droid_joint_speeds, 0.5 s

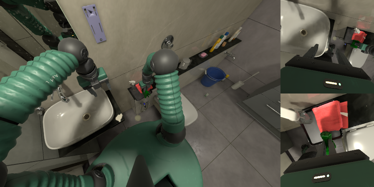R joints 10 35 -7 114 8 31 -20, 450 -304 686, 1 0 -100, -4 -100 0, 12. L joints 30 18 73 92 159 -79 -135, 422 10 987, 8 0 -100, 0 -100 0, 71. Torso joints 460. Base. Camera 89 -35 1429, 42 -25 -87, -51 -86 0

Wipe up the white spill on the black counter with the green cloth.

[0.20, -0.34, 0.26, 0.25, 0.01, -0.02, -0.57, 0.95, 0.00, 0.00, 0.00, 0.00, 0.00, 0.00, 0.00, 0.35, 0.000, 0.000, 0.000, 0.000]
